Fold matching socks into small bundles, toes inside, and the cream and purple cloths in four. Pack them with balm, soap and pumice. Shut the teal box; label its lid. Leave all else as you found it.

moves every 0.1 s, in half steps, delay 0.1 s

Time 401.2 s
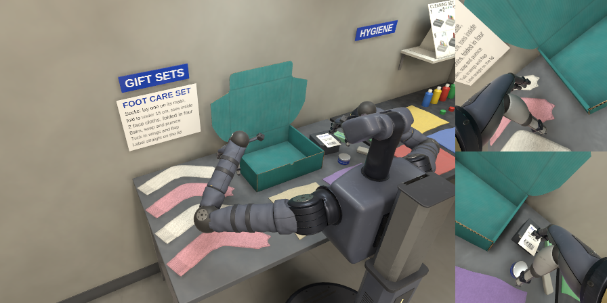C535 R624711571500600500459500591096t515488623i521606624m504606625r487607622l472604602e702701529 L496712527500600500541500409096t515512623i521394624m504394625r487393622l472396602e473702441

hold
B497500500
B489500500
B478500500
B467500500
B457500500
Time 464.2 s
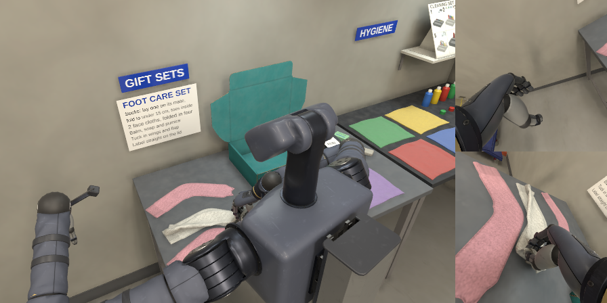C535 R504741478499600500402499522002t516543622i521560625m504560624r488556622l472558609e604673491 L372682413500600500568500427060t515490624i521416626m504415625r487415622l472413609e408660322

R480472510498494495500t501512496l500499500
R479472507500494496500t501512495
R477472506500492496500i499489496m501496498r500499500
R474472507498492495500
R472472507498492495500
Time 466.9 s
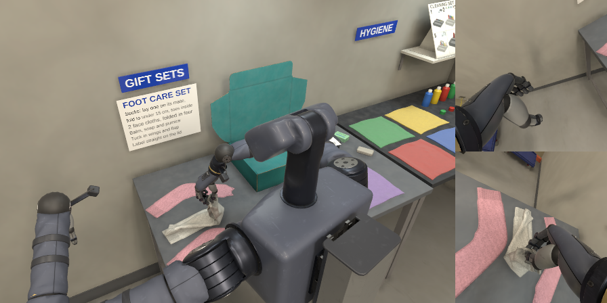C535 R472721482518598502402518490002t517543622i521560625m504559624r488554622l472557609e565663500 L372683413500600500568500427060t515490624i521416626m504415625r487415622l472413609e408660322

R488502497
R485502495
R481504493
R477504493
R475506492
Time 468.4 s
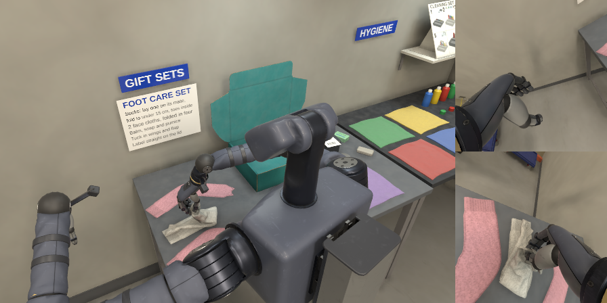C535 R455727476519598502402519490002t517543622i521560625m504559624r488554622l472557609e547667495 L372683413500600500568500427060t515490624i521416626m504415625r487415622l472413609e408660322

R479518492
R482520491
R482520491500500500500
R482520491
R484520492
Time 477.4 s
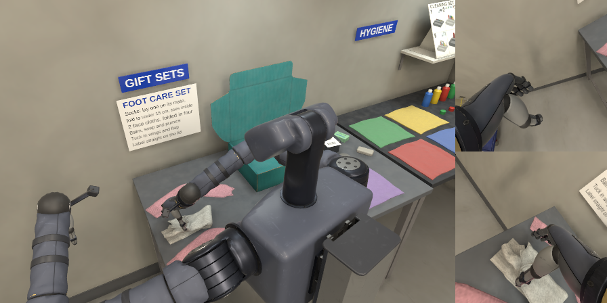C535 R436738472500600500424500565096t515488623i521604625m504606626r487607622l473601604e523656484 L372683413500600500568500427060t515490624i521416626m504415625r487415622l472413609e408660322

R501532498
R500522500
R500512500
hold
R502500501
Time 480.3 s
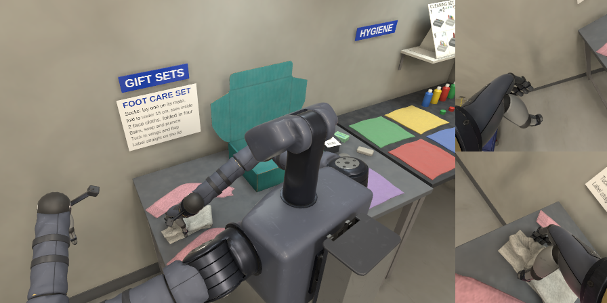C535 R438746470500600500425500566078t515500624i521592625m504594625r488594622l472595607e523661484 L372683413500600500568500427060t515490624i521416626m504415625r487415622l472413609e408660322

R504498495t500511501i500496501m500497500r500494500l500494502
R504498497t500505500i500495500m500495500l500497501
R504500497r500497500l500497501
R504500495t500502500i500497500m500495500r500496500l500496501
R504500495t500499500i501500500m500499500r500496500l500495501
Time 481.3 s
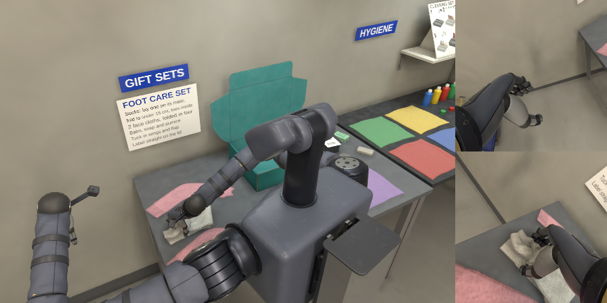C535 R440746468500600500424500566059t515511625i521585625m504585625r488584622l472585609e524661484 L372683413500600500568500427060t515490624i521416626m504415625r487415622l472413609e408660322

Rm500499500
hold
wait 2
Rt500499500m500501500l500501500
R500494500t500498500i500501500r500501500
R497488501t500497500i500503500m500503500r500503500l501501501
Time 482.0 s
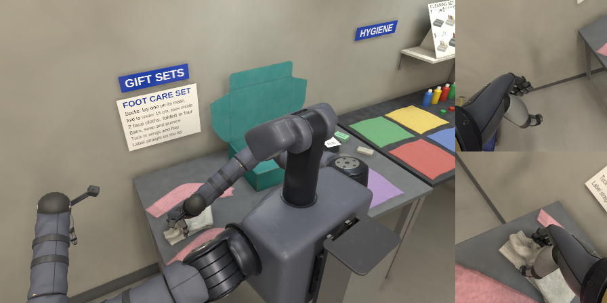C535 R440746468500600500424500566059t515510625i521584625m504584625r488584622l472587609e524661484 L372683413500600500568500427060t515490624i521416626m504415625r487415622l472413609e408660322

R496484503
R496480503t500497500i500503500m500503500r500503500l501501500
R498474504498496499500i500502500m500502500r500502500l500503499
R500468504498494499500
R502460505500490500500
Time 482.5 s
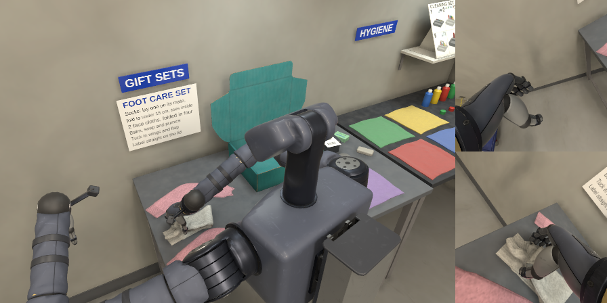C535 R439741469500600500424500565066t515506625i521587625m504587625r488588622l473589609e525658485 L372683413500600500568500427060t515490624i521416626m504415625r487415622l472413609e408660322

R505456504500486500500
R508456506500484500500
R510462507500484500500r500498500l500498501
R513474509500484500500r500499500l500499500
R516484508500484500500t500502500i500498500m500498500r500498500l500497501
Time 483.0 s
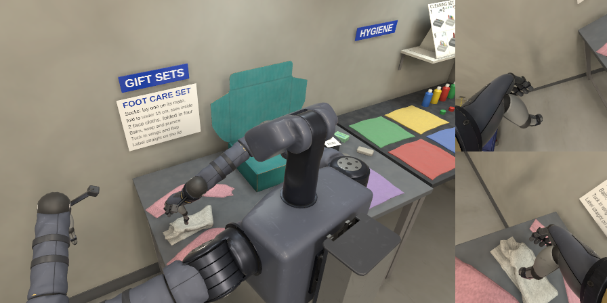C535 R441730471500600500416500555067t515506625i521588625m504588625r487588622l473591609e529649489 L372683413500600500568500427060t515490624i521416626m504415625r487415622l472413609e408660322

R520492510500482500500t500505500
R525496512499482502500t500502500i500497500m500497500r500497500
R531498515501482503500t500503500m500499500l499500499
R533498518501480503500t500508500i500494500m500497500r500496500l500498499
R538498518501480503500t500501500i500499500m500499500l500499499
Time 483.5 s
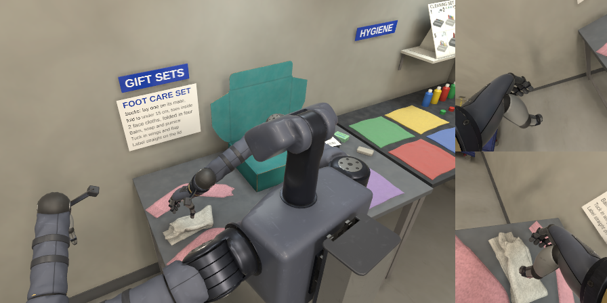C535 R447727474499600501408499539061t515509625i521585625m504585625r488585622l473586610e538646494 L372683413500600500568500427060t515490624i521416626m504415625r487415622l472413609e408660322

R540498519501480503500t500506500i500496500m500497500r500496500l499499498
R538496518499480502500t500500499m500497500l499506498
R538498518499482502500t500504500m500499500r500497500l499498498
R534500517501482503500t500510499i500494500m500497500l500498499
R532502516501482503500t500501500i500499500m500499500r500498500l500496500
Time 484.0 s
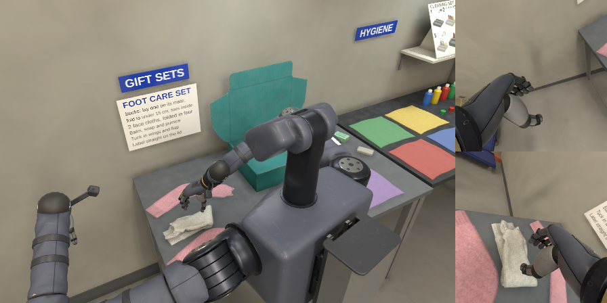C535 R457726479496600501402496521052t515515624i521580625m504582625r488580622l473585609e550643499 L372683413500600500568500427060t515490624i521416626m504415625r487415622l472413609e408660322

R531508513499484502500t500505500i500496500m500497500l500499500
R527514513499486502500t500496500i500500499m500496500l500499500
R523520511501488503500i500499500m500497500r500499500
R522526511501490503500m500498500
R518526509499492502500t500499500
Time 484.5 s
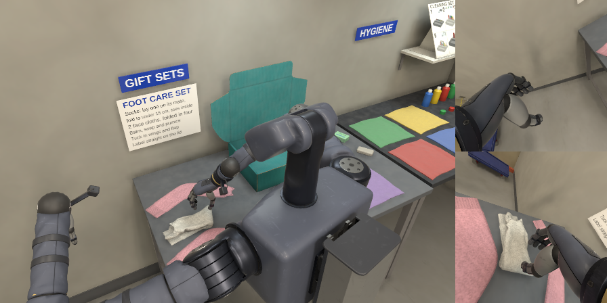C535 R464729482494600500400494507044t515519624i521576625m504578625r488578622l473580609e558642501 L372683413500600500568500427060t515490624i521416626m504415625r487415622l472413609e408660322

R514522507499494502500
R510518503499494502500
R507512504
R504506502500498500500
R502502501
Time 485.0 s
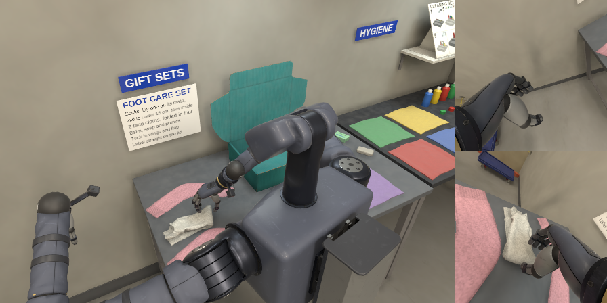C535 R468735484492600500400492500045t515517624i521577625m504577625r488578622l473580609e561644501 L372683413500600500568500427060t515490624i521416626m504415625r487415622l472413609e408660322

hold
hold
R500504500
R498510499
R499516497501498503500
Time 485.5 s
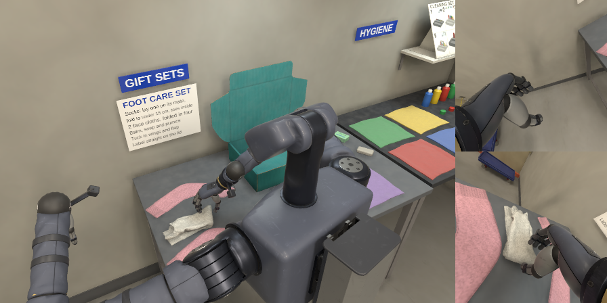C535 R469736485492600500400492500045t515517624i521577625m504577625r488578622l473580609e561644501 L372683413500600500568500427060t515490624i521416626m504415625r487415622l472413609e408660322

R499520497
R501520498499498502500
R499520497499498502500
R498520499501498503500
R499520497
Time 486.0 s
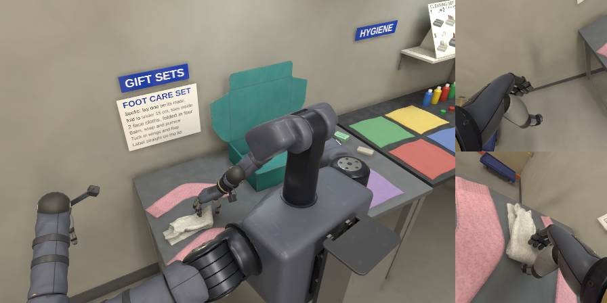C535 R468741484490600500401490498045t515517624i521577625m504577625r488578622l473580609e561650501 L372683413500600500568500427060t515490624i521416626m504415625r487415622l472413609e408660322

R501516498500498500500
R500512500500498500500
R500506500
hold
hold
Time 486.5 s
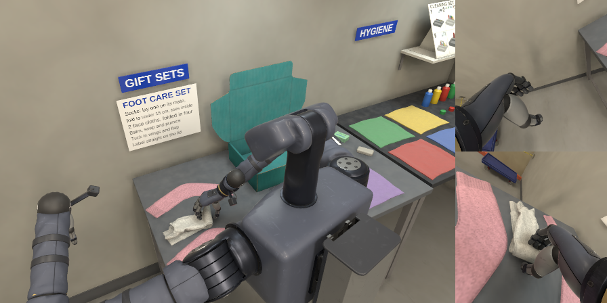C535 R468745484490599500401490497045t515517624i521577625m504577625r488578622l473580609e561653501 L372683413500600500568500427060t515490624i521416626m504415625r487415622l472413609e408660322

R500502500
R500504500
R498504499m499500500
R498504499i500501500
R500504500
R500504500
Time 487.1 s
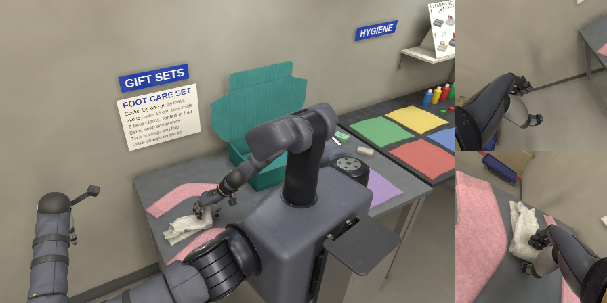C535 R468745484489599500401489497045t515517624i521576625m504577625r488578622l473580609e560654501 L372682413500600500568500427060t515490624i521416626m504415625r487415622l472413609e408660322

R500506500
Rm500501500
hold
Ri501501500
Ri501500500r500496500l500496500
Rt500506500i500497500m500499501r500494500l500494500
Rt501513498i500493499m500497500
Rt501521496i500490498m500495499r500497500l500497500
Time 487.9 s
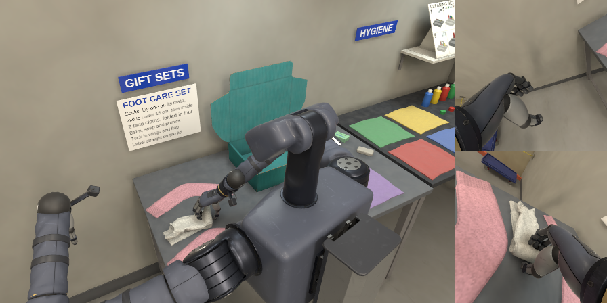C535 R468745484489599500401489497044t515517624i521576625m504576625r488575622l473576609e560654501 L372682413500600500568500427060t515490624i521416626m504415625r487415622l472413609e408660322

R502506501t501514497i500491499m500495499r500497500l500497500
R502506501t501512498i500491499m500495500r500496500l500496500
Rt500503500i500494500r500495500l500495500
R502508501t499498501i500496500m500497501r500495500l500495500
Rt499495502i500498500r500496500l500496500
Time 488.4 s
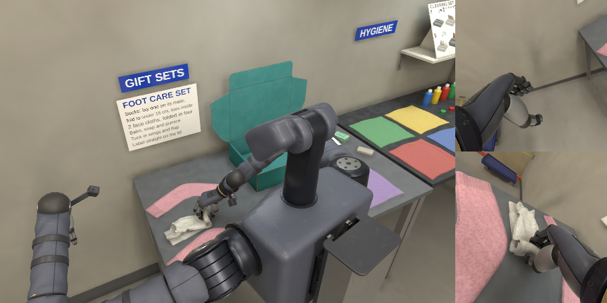C535 R467745484489599500401489496015t516537621i521566624m504569624r488568622l472569609e560654501 L372682413500600500568500427060t515490624i521416626m504415625r487415622l472413609e408660321

Rt499494502i500500501m500500501r500499500l500499500
R504508500t499491502i500503501m500502501r500504500l500504500
Rt500490502i500505501m500503501r500506500l500506500
R504508502t500492501i500505500m500503501
Ri500505500l500503500
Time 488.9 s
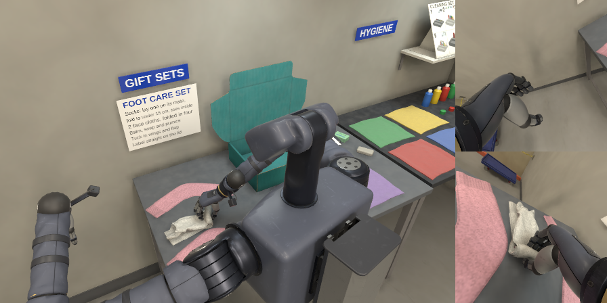C535 R468745483489599500401489496028t515526624i521568625m504569625r488570622l472572609e561655501 L372682413500600500568500427060t515490624i521416626m504415625r487415622l472413609e408660322

Rm500502501
Ri500504501m500502501
Rt500501500i500503501r500498500l500497500
R502506501t500506499i500499500m500499500r500495500l500495500
Rt501513497i500495499m500497499
Rt501519495i500491498m500495499
Rt501516495i500491498m500495499l500498500
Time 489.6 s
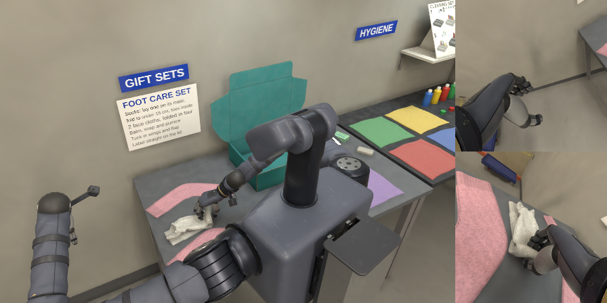C535 R468745484489599500401489496026t515529623i521569625m504570625r488567622l472569609e561654501 L372682413500600500568500427060t515490624i521416626m504415625r487415622l472413609e408660322

R502508501m500496500r500498500l500498500
Rt501506499i500494499m500496500r500497500l500497500
hold
Ri500494499m500497500r500498500l500497500
Rt501506498i500493499m500496500r500497500l500497500
hold
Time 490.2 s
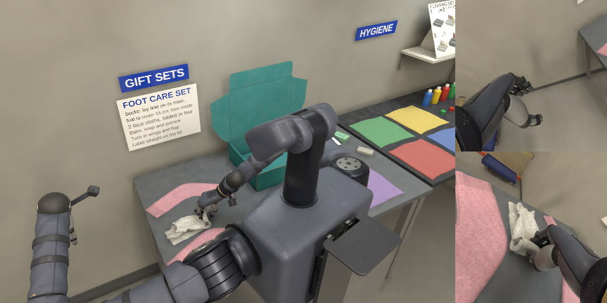C535 R467745484489599500401489496006t516543620i521563624m504564624r488563622l472565609e560654501 L372682413500600500568500427060t515490624i521416626m504415625r487415622l472413609e408660322

R504510500t501507498r500497500l501498500
R504510500i499492498m500496499l501498500
Rt501508497
R504508502r500498500l500498500
Rm501496499
Rt501508497
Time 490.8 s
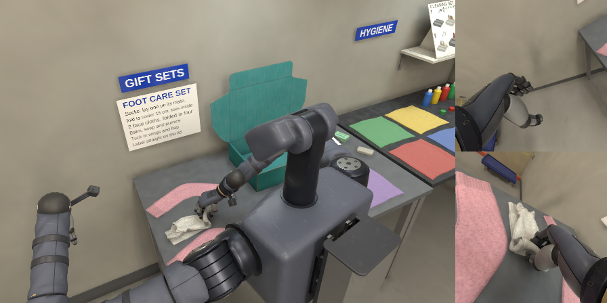C535 R467745483489599500401489496005t516543621i520562625m504562624r488560622l473561609e560654501 L372682413500600500568500427060t515490624i521416626m504415625r487415622l472413609e408660322

hold
Rt501509497i500491498m500496499
hold
Rm500495499
Rt501510496i500491497r500498499l500499500
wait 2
Rr500499500
R500500500500500500500
R502502501
R504504502499500497500
R504500502500500496500i499491497
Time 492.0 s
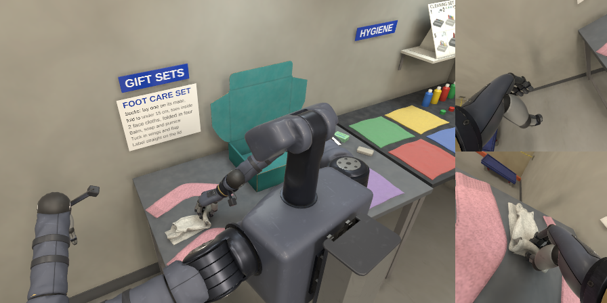C535 R467745484488599500401488496004t516542621i521562625m504561625r488557622l473559609e561654501 L372683413500600500568500427060t515490624i521416626m504415625r487415622l472413609e408660322

R502494501501500494500
R498488499501500494500
R496484498500500496500
R495480497500500496500
R495476497499500493500m500495498
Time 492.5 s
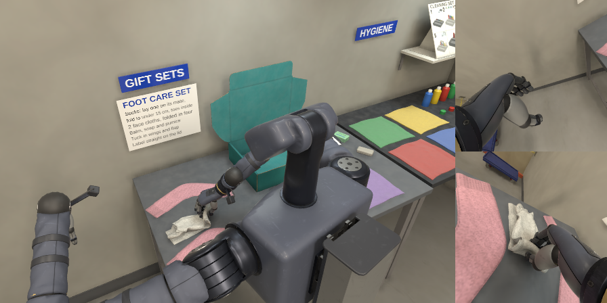C535 R467743484493600500400493496004t516542621i520562625m504561625r488557622l473559609e557649501 L372683413500600500568500427060t515490624i521416626m504415625r487415622l472413609e408660322

R493476496500500491500
R490476497502500492500e473458491
R490476497500500491500l500499500e478464491
R490476497500500491500e472466489
R487476496501500494500i500490497e477468489
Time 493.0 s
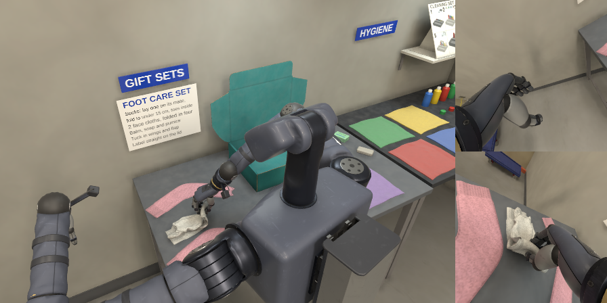C535 R465736483500600500400500496004t516542622i520562625m504561625r488557622l472559609e550638499 L372683413500600500568500427060t515490624i521416626m504415625r487415622l472413609e408660322

R486476493501500494500t501511496e484480492
R482476491500500491500e491490496
R480478490500500491500r500499500e490504497
R480482490499500493500e487504496
R480482490501500494500
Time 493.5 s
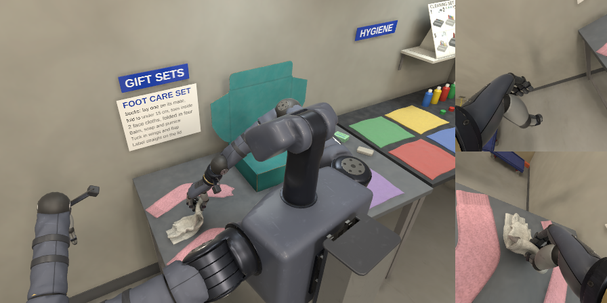C535 R461730481508600500400508496004t516542622i521561625m504561625r488557622l472558609e545634497 L372683413500600500568500427060t515490624i521416626m504415625r487415622l472413609e408660322

R478484491501500494500
R476488490501500494500
R477494489502500492500
R477498489500500491500e476512490
R476500490499502493500e479518492
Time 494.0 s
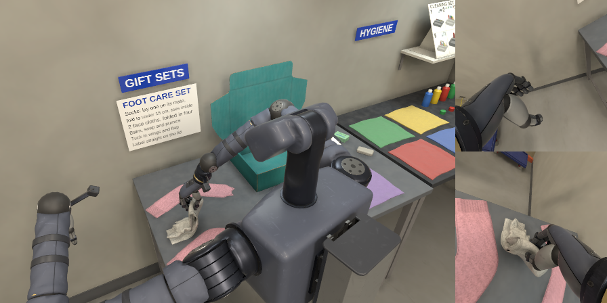C535 R455726478515599501401515496004t516542622i521561625m504561625r488556622l472558609e539633494 L372683413500600500568500427060t515490624i521416626m504415625r487415622l472413609e408660322

R476500490501502494500e476518490
R475500488501500494500e476524490
R473500487501500494500e474530490
R473502487502502492500e473528487
R475500488502502492500e470516483
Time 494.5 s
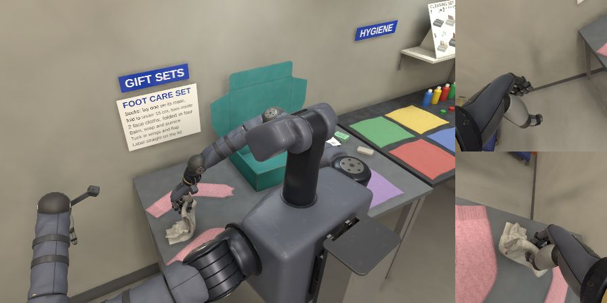C535 R448726475522598501402522497004t516542622i521561625m504561625r488556622l472558609e532639491 L372683413500600500568500427060t515490624i521416626m504415625r487415622l472413609e408660322

R475500488499500493500e468506480
R477500489499500493500e468508480
R480504490501502494500e474506481
R480508490500502496500t501512495
R482512491500500496500
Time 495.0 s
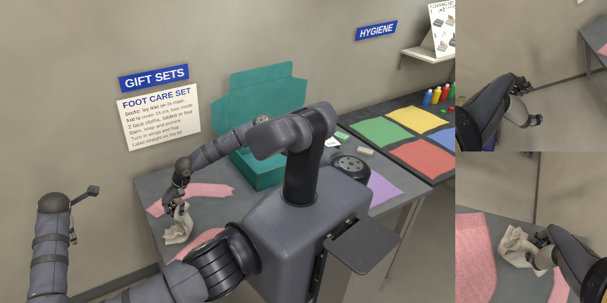C535 R442727471529596500404529499004t516542622i521561625m504561625r488556622l472558609e524642486 L372683413500600500568500427060t515490624i521416626m504415625r487415622l472413609e408660322

R484514492502500496500
R486516493502502496500
R487516494e488522488
R491516496499500497500e491528491
R493514496499500497500e491526491
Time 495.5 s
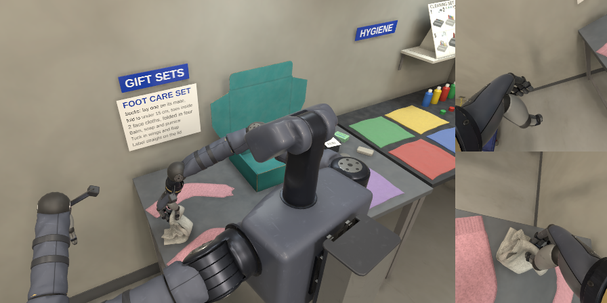C535 R438731469533595500405533500004t516542622i521561625m504561625r488556622l472558609e518647481 L372683413500600500568500427060t515490624i521416626m504415625r487415622l472413609e408660322

R495512497e492522494 L502500501
R496506500e493516496
R498504499501500498500e495514496
R500502500e499506497
hold
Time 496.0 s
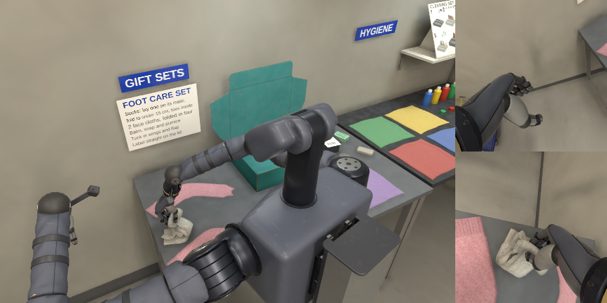C535 R436733469535594500406535500004t516542622i521561625m504561625r488556622l472558609e517653480 L372683413500600500568500427060t515490624i521416626m504415625r487415622l472413609e408660322

hold
hold
hold
R497502501500502500500
R495504502500504500500e495516496
R495508502499504497500e499520493
